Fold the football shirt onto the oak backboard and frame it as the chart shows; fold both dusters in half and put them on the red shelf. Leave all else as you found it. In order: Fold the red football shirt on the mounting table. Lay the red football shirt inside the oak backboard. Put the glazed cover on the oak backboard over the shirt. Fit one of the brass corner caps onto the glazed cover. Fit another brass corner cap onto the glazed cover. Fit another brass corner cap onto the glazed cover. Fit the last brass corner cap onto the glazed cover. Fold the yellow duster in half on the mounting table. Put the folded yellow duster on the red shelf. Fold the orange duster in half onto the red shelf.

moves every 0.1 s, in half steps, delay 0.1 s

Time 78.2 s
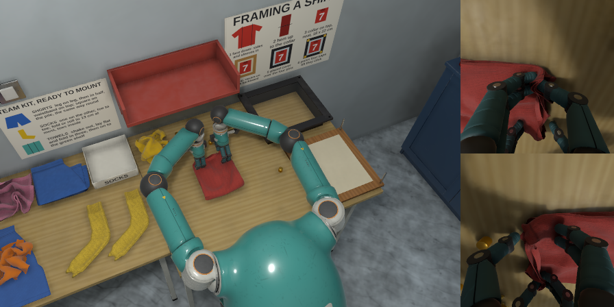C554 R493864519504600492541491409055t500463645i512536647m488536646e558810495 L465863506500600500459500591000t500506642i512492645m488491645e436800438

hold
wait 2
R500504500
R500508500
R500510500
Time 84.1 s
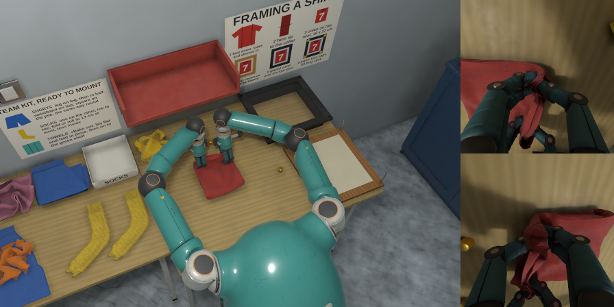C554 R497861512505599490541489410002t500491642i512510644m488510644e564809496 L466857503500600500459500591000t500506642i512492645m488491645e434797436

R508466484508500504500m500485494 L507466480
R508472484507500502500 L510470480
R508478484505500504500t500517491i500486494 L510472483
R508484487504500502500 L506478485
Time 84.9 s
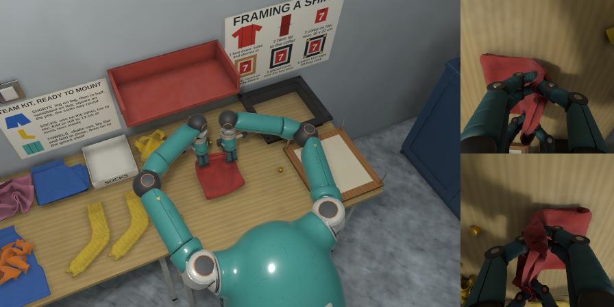C554 R499851506500600499542499409002t500491642i512510644m488510645e571804498 L469846497501600499458501591000t500506642i512492645m488491645e432790433

L500502500
hold
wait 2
R502490496503500500500 L502490496504500502500
R504480492504500502500 L504482489505500504500
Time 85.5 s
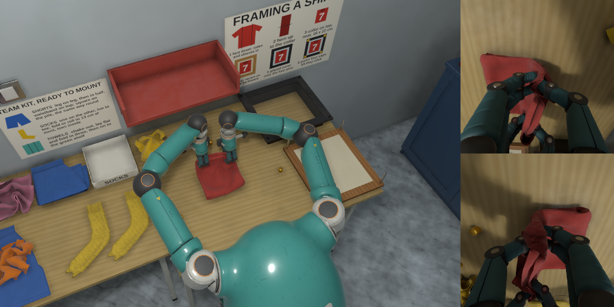C554 R499851506500600499542499409002t500491642i512510644m488510645e571804498 L469846497501600499458501591000t500506642i512492645m488491645e432790433

R506474491507500502500 L506474485505500504500
R506474488507500502500 L506474485505502504500
R508472484507500502500m500485493 L507470482508502504500
R511468482508500504500i500486494e517476500 L509466478508500504500
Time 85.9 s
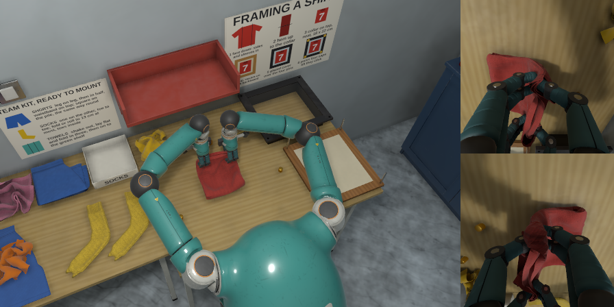C554 R500846504499600503541504409002t500491642i512510644m488510645e573802497 L470841494498600503459496591000t500506642i512492644m488491645e430787430

R512464479509500506500 L512464473508500504500e492466476
R514462475511500504500 L514462469511500504500e491466474
R514462469512500506500 L515462464512500506500
R516464465512500506500i500486494 L517462460512500506500
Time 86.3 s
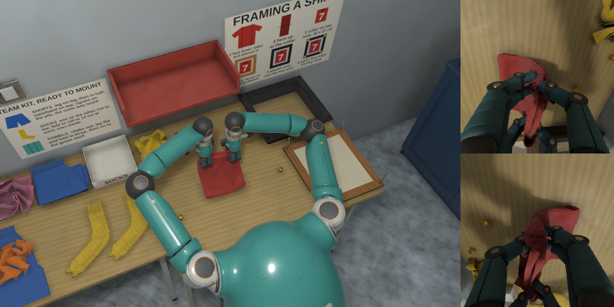C554 R502838499495599511541512410001t500491642i512510644m488510645e576797497 L473833489495599511459488591000t500506642i512492644m488491645e428781425

R520466460514500505500 L519464456513500508500
R520468457515500506500t500518491 L521466452515500506500
R519470463512500506500 L517468457514500505500
R516470471512500506500i500486494m500484493e512474493 L515468466512500506500
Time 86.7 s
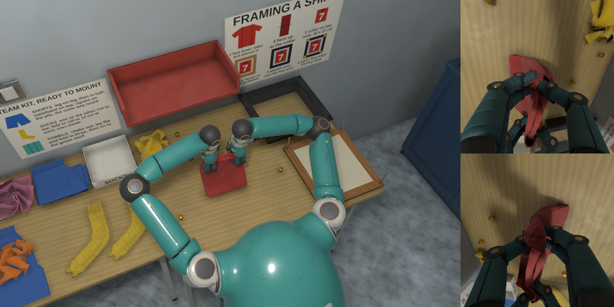C554 R506830491490597522540524412001t500491643i512509644m488510645e580792496 L477825479490597522460476589000t500506642i512492644m488491645e426775419

R512468479511500504500t500518490e512462489 L512466476509500506500
R508468484510500503500e513458488 L510466483508500504500
R504468489507500502500i500485494e508462487 L506468488508500504500m500515493
R502468493505500504500e504478492 L504470492508500504500
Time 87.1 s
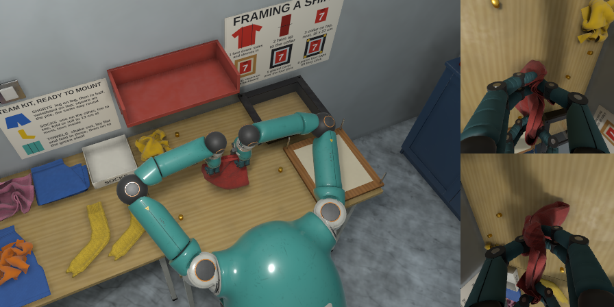C554 R508823486487595530539533414001t500491643i512509645m488510645e583785494 L480818473487595529461468586000t500506642i512492644m488491645e426770416

R502472496505500504500e501486494 L502472493505500504500
R502476496505500504500t500519490i500485493e501486494 L502476496504500502500
R500484497 L502486499
R500494500502500499500 L500496500
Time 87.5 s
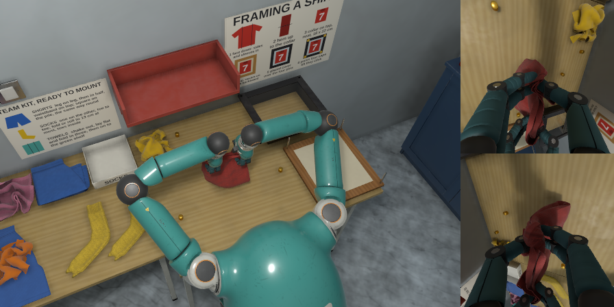C554 R509817485484593534538537415001t500491643i512509645m488510645e584780493 L480811472484593534462463585000t500506642i512492644m488491645e427767414

Rm500484493
hold
L500500500501500502500
hold
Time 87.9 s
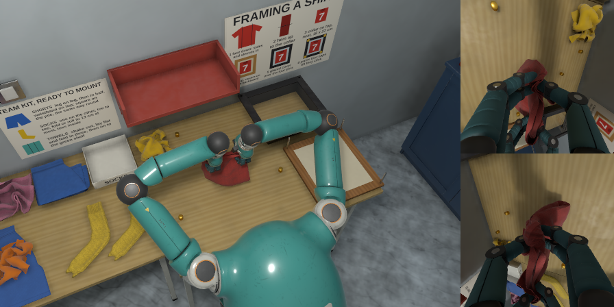C554 R509816485485593534539537416001t500491643i512509645m488510645e583780492 L480811472484593534462463585000t500506642i512492644m488491645e427766414

hold
hold
hold
hold
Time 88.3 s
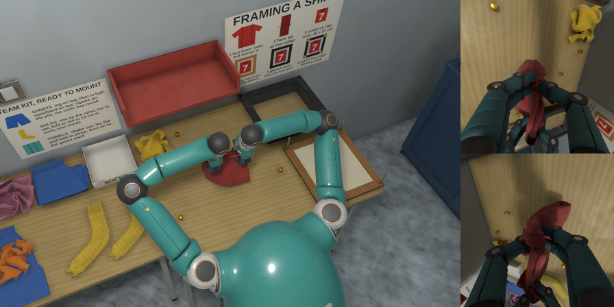C554 R509816485485593534539537416001t500491643i512509645m488510645e583780492 L480811472484592534462462584000t500506642i512492644m488491645e427766414

hold
hold
hold
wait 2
R500490500502500503500 L500488500503500500500
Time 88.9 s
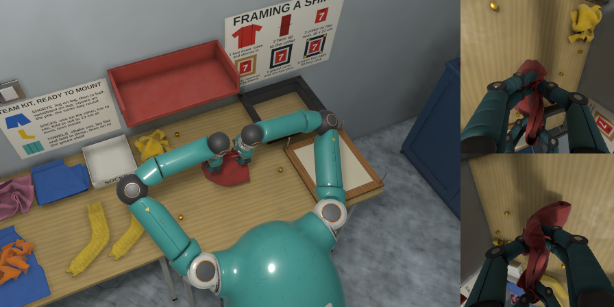C554 R509816485485593534539537416001t500491643i512509645m488510645e583780492 L480811472484592534462462584000t500506642i512492644m488491645e427766414

R499478498505500504500 L499478498506500501500
R500472497508500504500e504482492 L499472498507500502500
R500476497505500504500e507478490 L502474499507500502500
R500486500504500502500e507484492 L502484499
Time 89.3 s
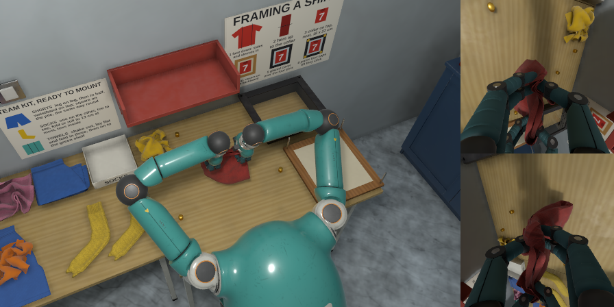C554 R509812485483591538538542417001t500491643i512509645m488510645e584778491 L480806472483591538463458583000t500506642i512492644m488491645e427765412

hold
R500500500500500500500
hold
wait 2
B499499500
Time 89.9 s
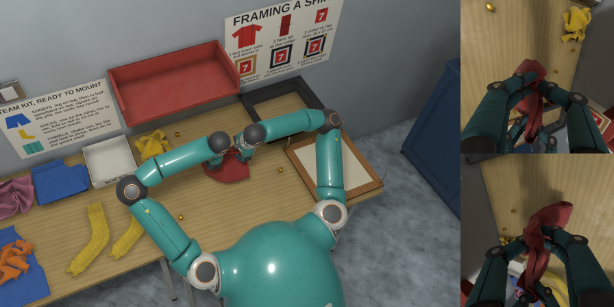C554 R509810485482590539537543418001t500491643i512509645m488510645e585776490 L480805472483590539463457582000t500506642i512492644m488491645e427764412

B499496500
B498493500
B498490500
L501500502 B497487500
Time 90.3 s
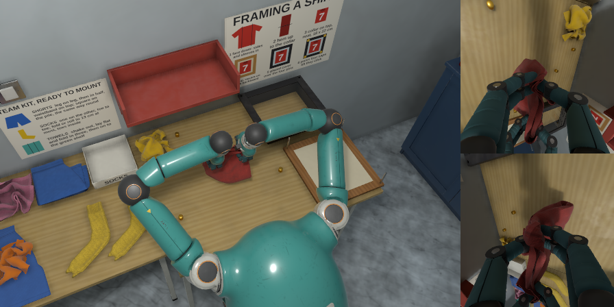C554 R511811485482590539537543418001t500491643i512509645m488510645e586776491 L482805472483590539463457582000t500506642i512492644m488491645e429764412

B496484500
B495482500
B495479500
B495477500
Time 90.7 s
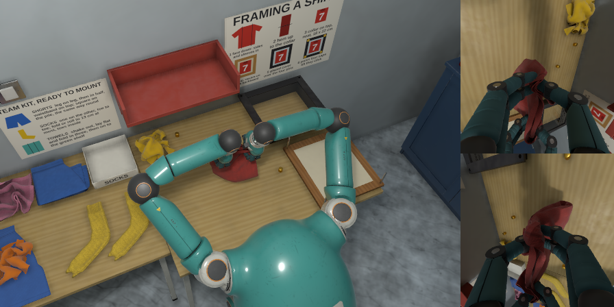C554 R518810486482590539537543418001t500491643i512509645m488510645e593776492 L490805473483590539463457582000t500506642i512492644m488491645e436764413

B494475500
B493472500
B493470500
B492469500
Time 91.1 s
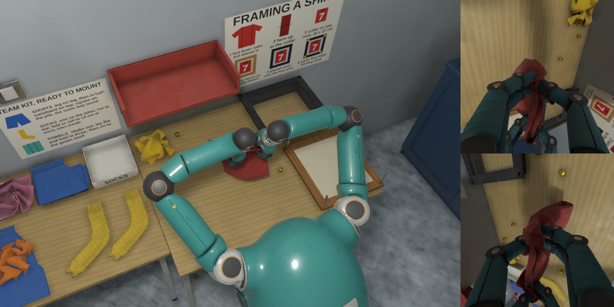C554 R530810488482590539537543418001t500491643i512509645m488510645e604776494 L501805476483590539463457582000t500506642i512492644m488491645e447764416

B492467499
B492465499
B491464500
B491463500
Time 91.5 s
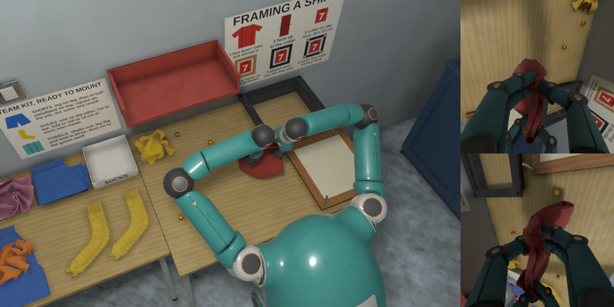C554 R545810492482590539537543418001t500491643i512509645m488510645e619776497 L517805479483590539463457582000t500506642i512492644m488491645e461764419

B491463500
B491462500
B490461500
B490460500
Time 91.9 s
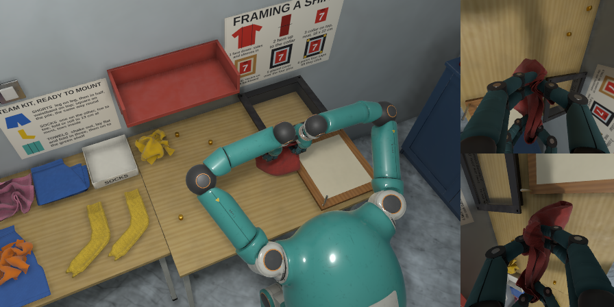C554 R562811495482590539537543418001t500491643i512509645m488510645e636776500 L533805482483590539463457582000t500506642i512492644m488491645e478764422

B490460500
B491461500
B491462500
B491462500
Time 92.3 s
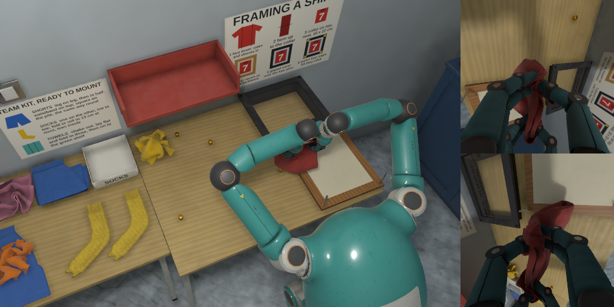C554 R577810498482590539537543418001t500491643i512509645m488510645e653776503 L549805485483590539463457582000t500506642i512492644m488491645e496764425

B491463499
B491464499
B491465500
B492467500
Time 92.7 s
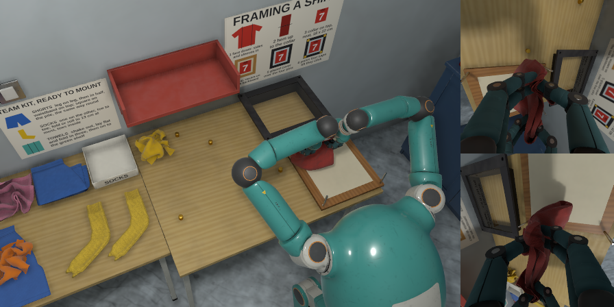C554 R596810501482590539537543417001t500491643i512509645m488510645e670776507 L568805489483590539463457583000t500506642i512492644m488491645e512764429

B493468500
B493470500
B493472500
B493474500
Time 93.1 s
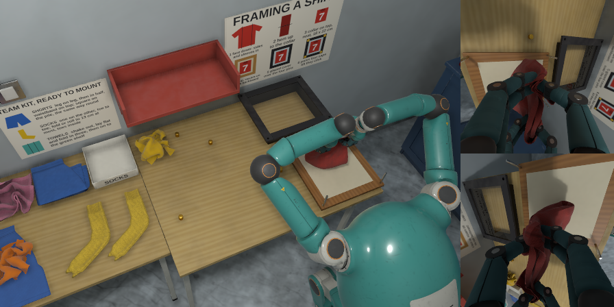C554 R610811504482590539537543417001t500491643i512509645m488510645e684776509 L582805491483590539463457583000t500506642i512492644m488491645e527764431

B494476500
B495479500
B496481500
B496484500
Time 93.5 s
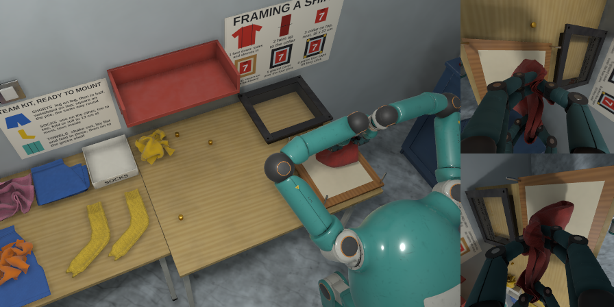C554 R620810506482590539537543418001t500491643i512509645m488510645e695776511 L592805493483590539463457583000t500506642i512492644m488491645e537764433

B497487500
B497489500
B498492500
B499495500
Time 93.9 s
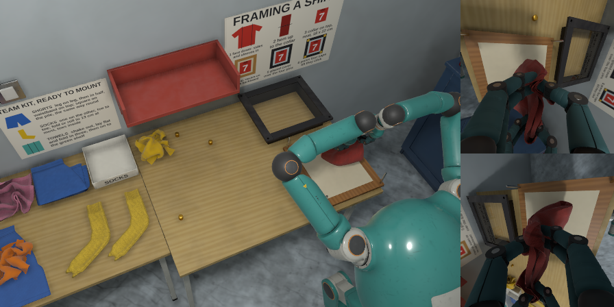C554 R626811507482590539537543418001t500491643i512509645m488510645e701776513 L597805494483590539463457583000t500506642i512492644m488491645e544764434

hold
hold
hold
hold
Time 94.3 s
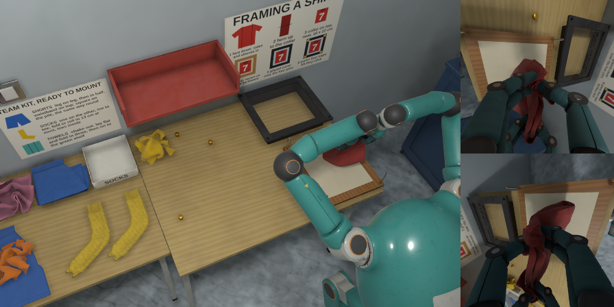C554 R626810507482590539537543418001t500491643i512509645m488510645e703776513 L598805494483590539463457583000t500506642i512492644m488491645e545764435

hold
hold
hold
hold
